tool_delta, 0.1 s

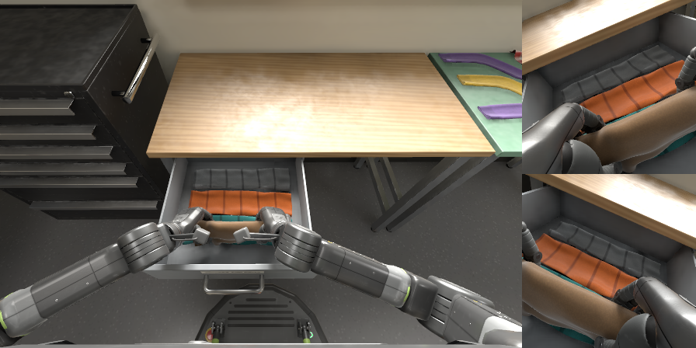R -4 617 213, -30 95 -7, 0 8 100, 18, tips 15 30 124, 21 64 125, 4 63 125, -13 61 122, -28 61 109. L -140 617 212, 31 95 -7, 0 -8 -100, 17, tips 15 -32 123, 21 -63 125, 4 -65 124, -12 -61 122, -28 -63 109. Base. Head 0 52. Camera 1322, 0 84 55, 100 0 0

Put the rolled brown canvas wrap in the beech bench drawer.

R499495503504500501485t501509498i500496500m500500500r500498500l501499500 L499504503496500499485t501496499i500502500m500500500r500499500l500500500 B500500500 E499500
